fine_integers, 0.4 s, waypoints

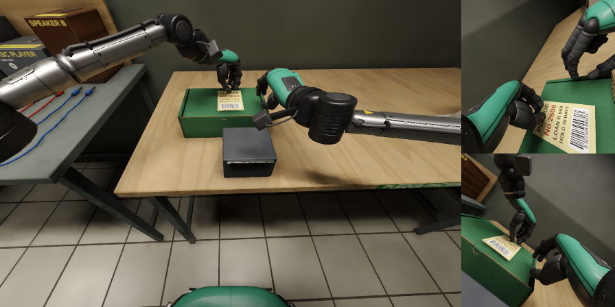R 630 -91 111, 64 16 -75, 73 18 66, 18, tips 15 30 125, 24 63 125, 7 63 125, -10 40 66, -22 39 60. L 719 -4 99, 17 -18 -97, -65 72 -24, 10, tips 15 -34 124, 21 -59 126, 4 -60 125, -13 -60 122, -28 -62 109. Base. Head 0 30. Camera 234 0 336, 65 0 -76, 0 -100 0
63039,-9064,11138,15937,20409,7784,1801,1531,3012,12458,2378,6300,12484,674,6327,12531,-976,4003,6597,-2158,3864,5976,71884,-426,9916,-10794,28300,-3427,1041,1463,-3408,12406,2058,-5931,12574,414,-5967,12511,-1254,-6027,12175,-2775,-6213,10935,0,0,0,7,5185

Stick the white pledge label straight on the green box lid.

63154,-9058,9766,15945,20418,7775,1801,1533,2988,12461,2420,6282,12486,672,6321,12533,-983,4072,6524,-2137,3861,5974,71928,-379,9156,-10802,28338,-3357,1836,1396,-2635,12572,2056,-5947,12579,416,-5982,12518,-1255,-6023,12178,-2770,-6211,10937,12,-2,0,2,5180
